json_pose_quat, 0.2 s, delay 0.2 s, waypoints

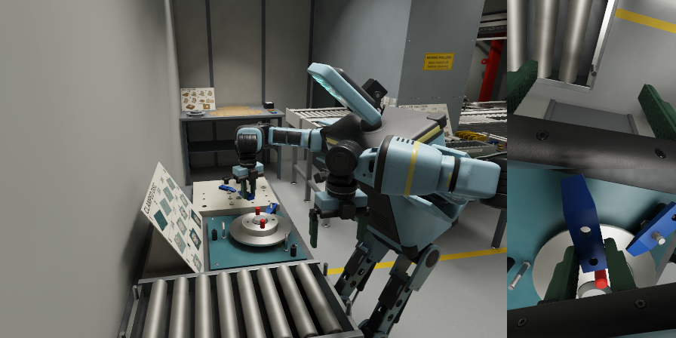R 460 -229 111, 0 0 -100, -99 -15 1, 28. L 438 279 199, 0 1 -100, -97 23 0, 110. Base. Camera 886 806 622, -37 -86 -34, -92 40 -1
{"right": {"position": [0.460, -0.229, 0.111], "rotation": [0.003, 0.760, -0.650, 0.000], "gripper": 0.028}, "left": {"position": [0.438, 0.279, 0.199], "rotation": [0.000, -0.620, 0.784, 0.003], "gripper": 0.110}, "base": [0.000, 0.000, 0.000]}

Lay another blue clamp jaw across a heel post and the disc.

{"right": {"position": [0.447, -0.136, 0.111], "rotation": [0.002, 0.753, -0.657, 0.002], "gripper": 0.014}, "left": {"position": [0.439, 0.279, 0.198], "rotation": [-0.003, -0.620, 0.784, 0.002]}}
